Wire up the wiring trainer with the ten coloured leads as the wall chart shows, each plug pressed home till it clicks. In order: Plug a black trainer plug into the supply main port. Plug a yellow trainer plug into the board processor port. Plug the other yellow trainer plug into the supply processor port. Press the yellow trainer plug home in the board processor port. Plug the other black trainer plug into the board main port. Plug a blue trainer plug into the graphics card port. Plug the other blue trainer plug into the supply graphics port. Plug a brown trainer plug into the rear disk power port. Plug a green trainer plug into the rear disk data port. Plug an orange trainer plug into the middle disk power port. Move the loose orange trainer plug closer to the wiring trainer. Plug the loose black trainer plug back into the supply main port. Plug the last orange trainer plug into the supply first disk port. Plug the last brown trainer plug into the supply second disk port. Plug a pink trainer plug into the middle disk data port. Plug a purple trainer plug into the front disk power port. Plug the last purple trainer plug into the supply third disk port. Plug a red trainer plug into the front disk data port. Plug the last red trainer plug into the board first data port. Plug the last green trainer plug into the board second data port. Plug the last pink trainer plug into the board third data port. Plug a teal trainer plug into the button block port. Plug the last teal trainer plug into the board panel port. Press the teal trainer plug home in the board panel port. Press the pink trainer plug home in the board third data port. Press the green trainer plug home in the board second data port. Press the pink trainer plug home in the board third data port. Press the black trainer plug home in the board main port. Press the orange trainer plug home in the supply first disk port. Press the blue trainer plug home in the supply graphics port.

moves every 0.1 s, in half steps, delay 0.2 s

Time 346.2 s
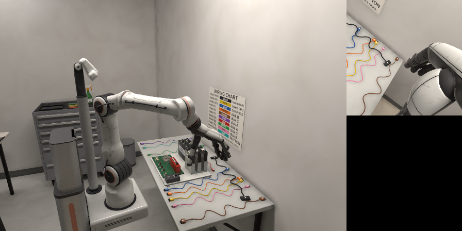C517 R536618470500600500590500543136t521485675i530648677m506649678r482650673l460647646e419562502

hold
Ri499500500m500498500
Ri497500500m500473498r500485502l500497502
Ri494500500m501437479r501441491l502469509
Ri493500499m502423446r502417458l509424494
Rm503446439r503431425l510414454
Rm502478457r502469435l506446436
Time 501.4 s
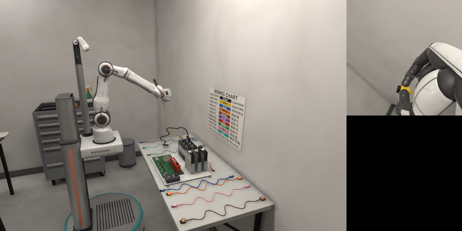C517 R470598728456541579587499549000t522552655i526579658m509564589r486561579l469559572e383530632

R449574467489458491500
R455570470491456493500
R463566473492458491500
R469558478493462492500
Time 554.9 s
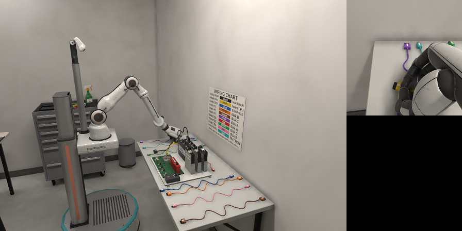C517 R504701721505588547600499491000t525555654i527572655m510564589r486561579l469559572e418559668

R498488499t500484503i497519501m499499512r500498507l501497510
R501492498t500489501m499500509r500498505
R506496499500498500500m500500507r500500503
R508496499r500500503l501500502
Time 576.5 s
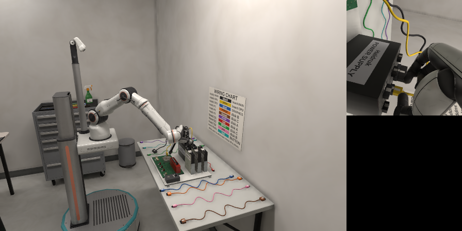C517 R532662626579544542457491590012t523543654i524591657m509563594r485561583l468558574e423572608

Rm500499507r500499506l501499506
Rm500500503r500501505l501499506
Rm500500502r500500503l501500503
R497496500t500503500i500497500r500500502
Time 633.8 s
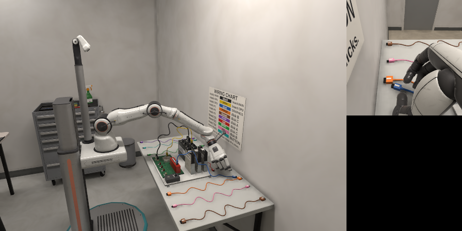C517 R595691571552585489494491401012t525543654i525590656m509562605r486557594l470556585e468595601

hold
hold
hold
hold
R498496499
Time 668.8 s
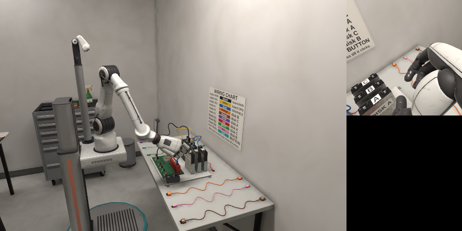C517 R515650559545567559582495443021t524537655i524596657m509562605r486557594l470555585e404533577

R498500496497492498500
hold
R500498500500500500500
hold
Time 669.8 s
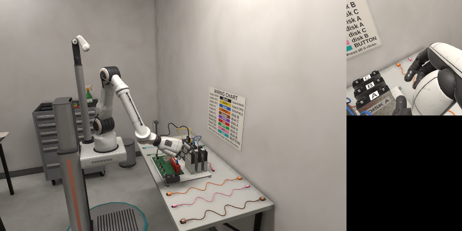C517 R514651558541568560587491451021t524537655i524596657m509562605r486557594l470555585e406535573

hold
B500498500
B500490500
B500479500
B500467500
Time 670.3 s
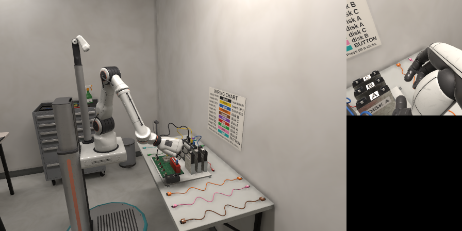C517 R515651558541568560587491451021t524537655i524596657m509562605r486557594l470555585e406535573

B500457500
B500448501
B500442501
B500437500
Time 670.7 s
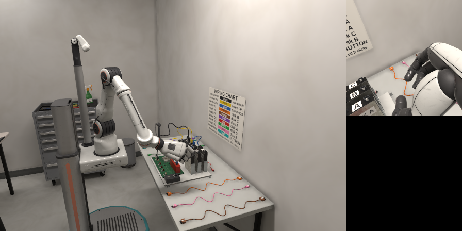C517 R520651543542568560587491451021t524537655i524596657m509562605r486557594l470555585e411535561

B499435500
B499435500
B500437500
B500440501
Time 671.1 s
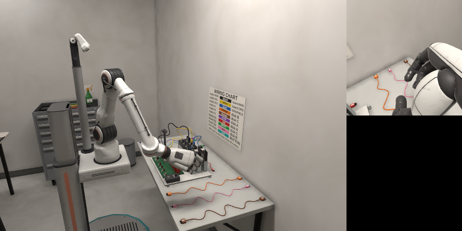C517 R528651521541568560587491451021t524537655i524596657m509562605r486557594l470555585e420535536

B500446501
B500456500
B500466500
B500476500
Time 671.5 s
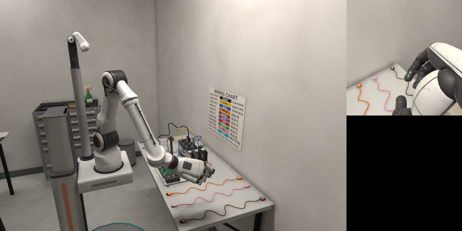C517 R538651494541568561587491451021t524537655i524596657m509562605r486557594l470555585e429535511

B500488500
hold
hold
hold
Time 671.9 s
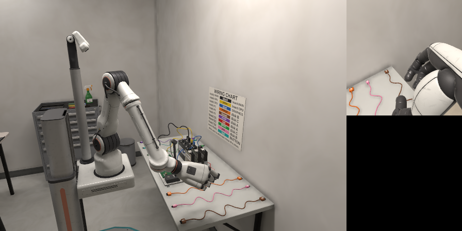C517 R541651486541568561587491451021t524537655i524596657m509562605r486557594l470555585e432535501

hold
R497500498497492498500
R497500495491482495500
R497504488488474493500
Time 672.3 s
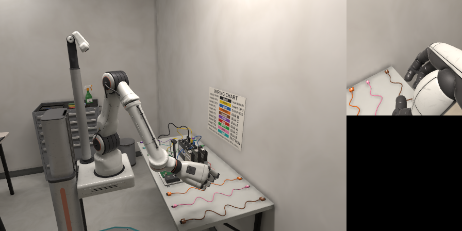C517 R541651486541568560587491451021t524537655i524596657m509562605r486557594l470555585e432535501

R498504486486468492500
R497504485483462492500
R494504485482458491500
R494506485480458489500
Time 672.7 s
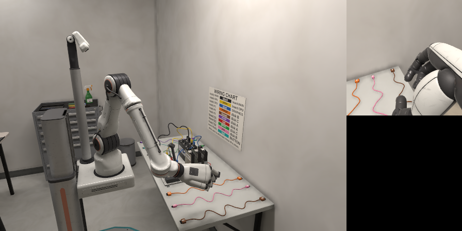C517 R540652484532572561594482472021t524537655i524596657m509562605r486557594l470555585e436537496

R496506486480458489500
R494506488480456489500
R496504486482456491500
R494504488481456492500
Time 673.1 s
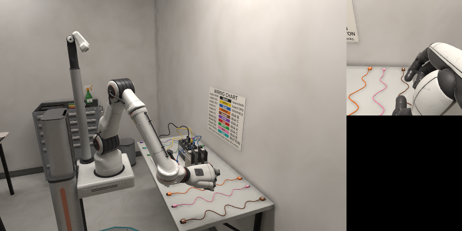C517 R538654480518580558596473507021t524537655i524596657m509562605r486557594l470555585e441542489

R495504491482456494500
R495506491482456494500
R495506491481456495500
R495504491481458495500
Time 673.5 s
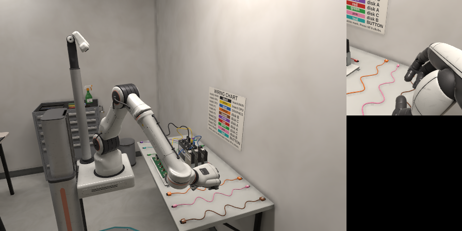C517 R536655477505587549586471542021t524537655i524596657m509562605r486557594l470555585e447547483

R495504493481456495500
R493506492481456498500
R495508493480456499500
R494508495482456501500
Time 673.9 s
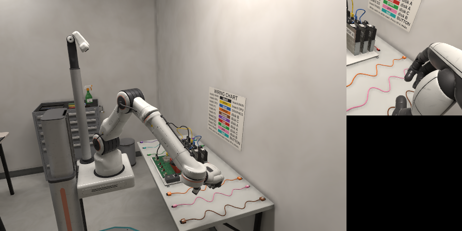C517 R535657474494593536565476572021t524537655i524596657m509562605r486557594l470555585e453552481

R492506494482454501500
R491508493483456502500
R492508494483456505500
R491510493482454506500
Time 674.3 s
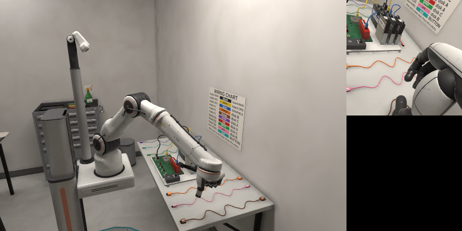C517 R533660471485597519537488592021t524537655i524596657m509562605r486557594l470555585e459557481

R489510494484454508500
R489512494484456510500
R488516493484456513500
R485520490486456514500
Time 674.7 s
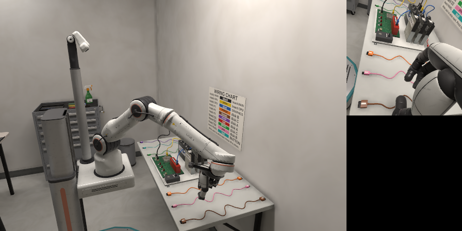C517 R531662468479598503509499600021t524537655i524596657m509562605r486557594l470555585e466562484

R479526488488458516500
R471544485492466519500
R464562481497476520500
R462576483501490518500
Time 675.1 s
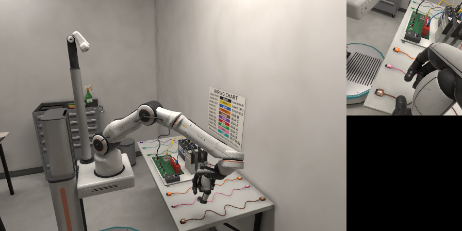C517 R528666465471594485475508597021t524537655i524596657m509562605r486557594l470555585e473568487

R466578491503500515500
R475566496504502511500
R486550499503502505500
R494532501502502501500
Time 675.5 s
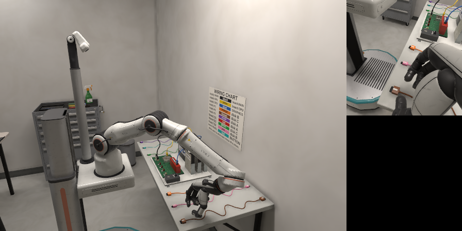C517 R519684461458589482465502594021t524537655i524596657m509562605r486557594l470555585e479579484

R496522502502500501500
R497512500
R499506502
R499500502
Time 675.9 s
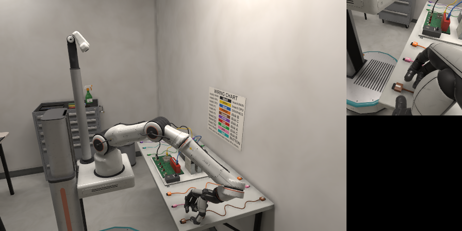C517 R518691461456588484466500594021t524537655i524596657m509562605r486557594l470555585e482586482

hold
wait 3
R496498502
hold
hold
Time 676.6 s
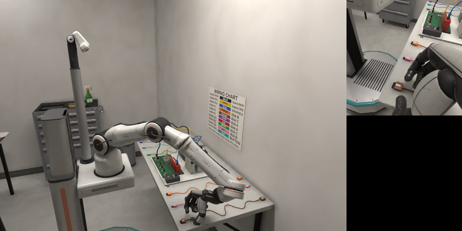C517 R518691461456588484466500594021t524537655i524596657m509562605r486557594l470555585e482587482

hold
R487502510
R475510519499502502500
R474522523
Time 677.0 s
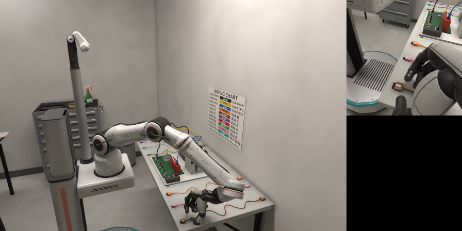C517 R518691461456588484466500594021t524537655i524596657m509562605r486557594l470555585e482587482

R478532521500502500500
R486532514
R492528507
R495522503
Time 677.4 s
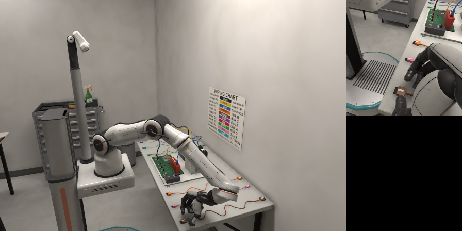C517 R513697465455588484467500594021t524537655i524596657m509562605r486557594l470555585e481584483

R496514502
R497508500
R499504502
hold
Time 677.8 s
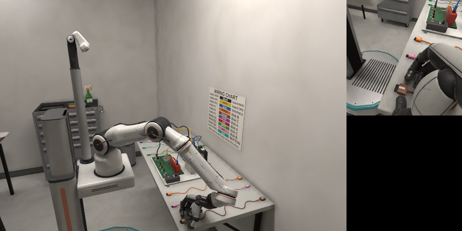C517 R512702466455588485467500594021t524537655i524596657m509562605r486557594l470555585e482587483

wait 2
R497498500t500508500i500494500
hold
Rt500506499i501494499
Rt500501499i501494499
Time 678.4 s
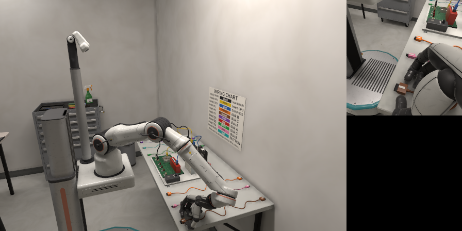C517 R512702466455588484467500594019t524538655i524595657m509562605r486557594l470555585e482587483

Ri501494500
Rt500501500
Rt500502500i500495500
Rt500504500i500494499
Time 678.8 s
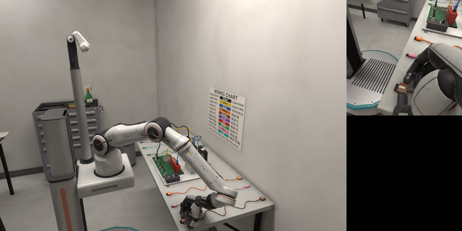C517 R512702466455588485467500594010t524544654i525588657m509562605r486557594l470555585e482587483

Rt500502499i500497498
Rt501507497i502492496m500500497r500501497l500501497
Rt502513494i503487493m500499495r500500496l501500496
Rt502515493i503485492r500500496l501501496
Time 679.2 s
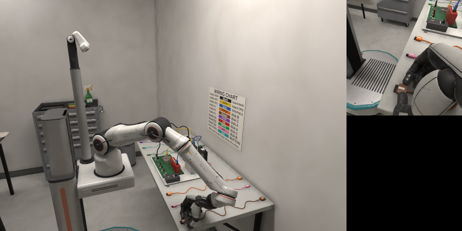C517 R512702466455588484467500594007t524545655i525585657m509562605r486557594l470555585e482587483

Rt502517493i503484492m500500495r500500496l501501496
R497492500i502484492m500500495r500500496
R495482503r500500496l501501497
R491468508m500500496r499501496l500501497
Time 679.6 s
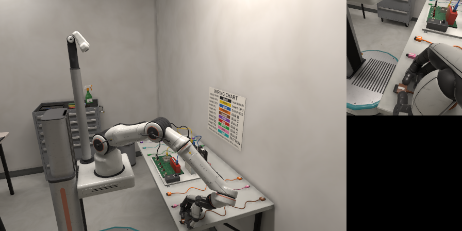C517 R512702466455588485467500594005t525546654i527584657m509561599r486557588l470557579e482587483

R486456514500498500500m500500496r499501496l500501497
R476444527
R469432542503498500500m500501496r500501497l500501497
R465426557509500495500
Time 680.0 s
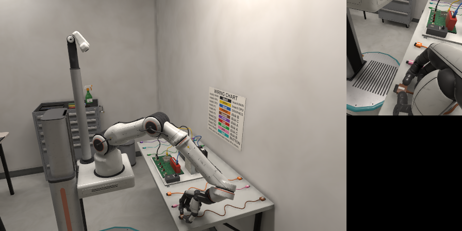C517 R510695468456588484466500594005t525546655i525584657m509561593r486558583l470558575e480581484

R466426565517502488500
R471430569525508481500m500502499r500502498l500501499
R477436574529514477500
R482442575530516472500
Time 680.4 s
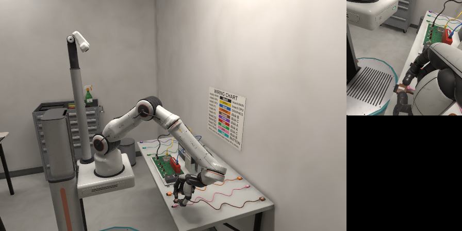C517 R504682478461591489465497594006t525546655i525584657m509562590r486558581l469559573e471564491

R487448577531516468500
R493454579529516467500
R498456583527518466500
R504460585526516464500
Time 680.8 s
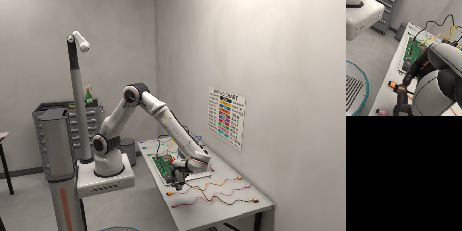C517 R502669498484598513473483595007t525546655i525584657m509564589r486560580l469560572e457548495

R510462587524516463500
R514468588521514463500
R518470593520512462500
R525474594517508462500
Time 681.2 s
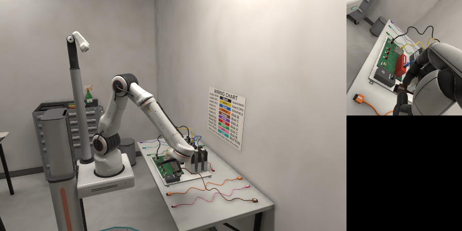C517 R504660518513595529478474594007t525546655i525584657m509564589r486560580l469560572e443538502

R529476595514506463500
R532480595510504465500
R537482595510504465500
R542486595509502466500
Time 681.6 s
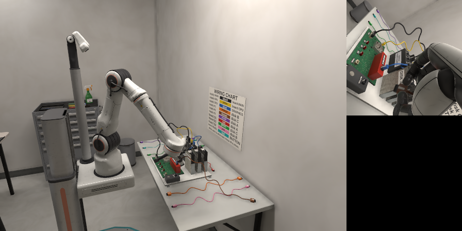C517 R511655538539585537476471593007t525546655i525584657m509564589r486560580l469560572e434533510

R545490594506500467500
R548492594503498467500
R550494591502498468500
R553498591501498470500
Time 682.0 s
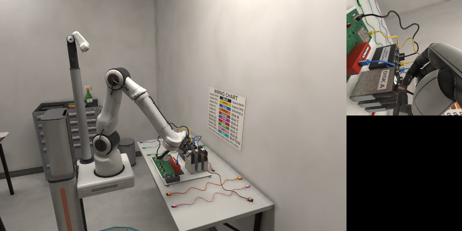C517 R521652559558572539470475592007t525546655i525584657m509564589r486560580l469560572e432532516

R554500589501498470500
R558502587498500470500
R558506582496502473500
R549506570497502478500
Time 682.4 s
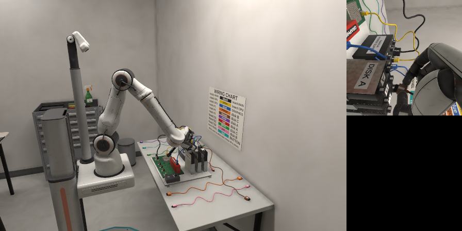C517 R532651577569561539465481592007t525546655i525584657m509564589r486560580l469560572e438534521

R540508555498502480500
R532508540497504485500
R525506530496504489500
R516504518499502492500
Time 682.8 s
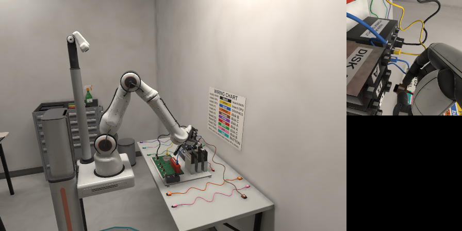C517 R544652593580549535464491593007t525546655i525584657m509564589r486560580l469560572e445537527

R511504512499502494500
R506504505
R503500502500500497500
hold
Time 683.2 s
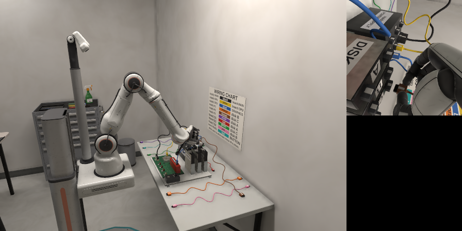C517 R548653597583546532466495594007t525546655i525584657m509564589r486560580l469560572e448539530

hold
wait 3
R500500497
hold
R500498497
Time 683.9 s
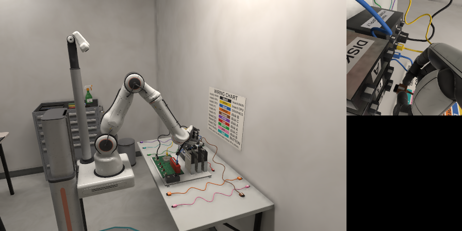C517 R548654597583545532466495594007t525546655i525584657m509564589r486560580l469560572e448539531

hold
hold
R496500499497502500500
R496500499496502499500
R494502501493500499500
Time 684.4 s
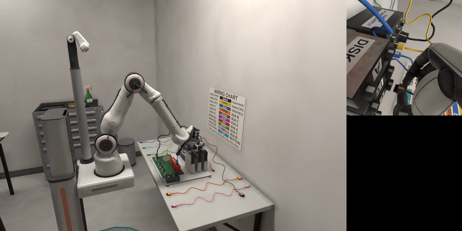C517 R549654597583546532466495594007t525546655i525584657m509564589r486560580l469560572e449539531

R494502501493500499500t501517491i503485492r499501499
R494502501496500499500
R497502500
R498504499
